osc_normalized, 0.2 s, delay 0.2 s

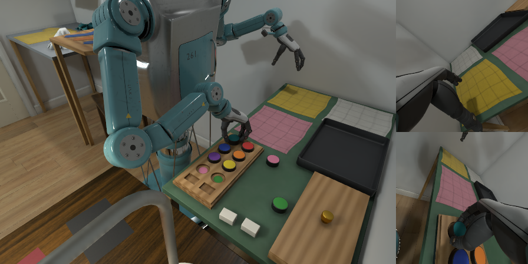R 311 -33 38, 1 0 -100, 67 74 0, 35, tips 16 20 124, 21 70 125, 4 70 125. L 333 460 144, 0 0 -100, -100 0 0, 96, tips 15 12 123, 21 -106 124, 4 -106 125. Base. Camera 554 -647 552, -43 67 -60, 84 54 -1

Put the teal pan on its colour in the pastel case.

[0.000, 0.000, 0.000, 0.000, 0.000, 0.000, 0.58, 0.000, 0.000, 0.000, 0.000, 0.000, 0.000, 0.000, 0.000, 0.000, 0.000, 0.000, 0.000, 0.000, 0.000, 0.000, -1.00, 0.000, 0.000, 0.000, 0.000, 0.000, 0.000, 0.000, 0.000, 0.000, 0.000, 0.000, 0.000]
